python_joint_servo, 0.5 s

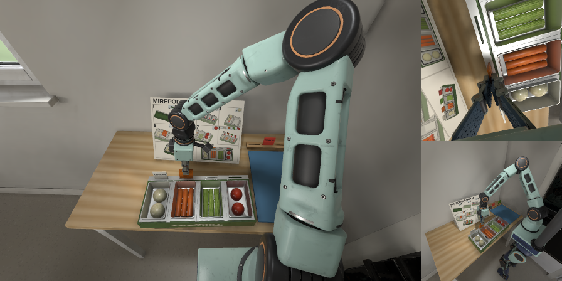R joints 14 40 55 119 -44 42 -23, 392 230 976, -1 8 -100, -100 -1 1, 3. Torso joints 444. Base. Camera -1 134 1580, 67 -1 -74, -1 -100 0
arm.servo_j([0.249, 0.706, 0.956, 2.069, -0.776, 0.738, -0.396])
arm.gripper.move(0.003)
torso.move(0.444)
base.move(0.000, 0.000, 0.000)

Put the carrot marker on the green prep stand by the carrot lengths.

arm.servo_j([0.146, 0.722, 0.896, 2.035, -0.813, 0.785, -0.332])
arm.gripper.move(0.000)
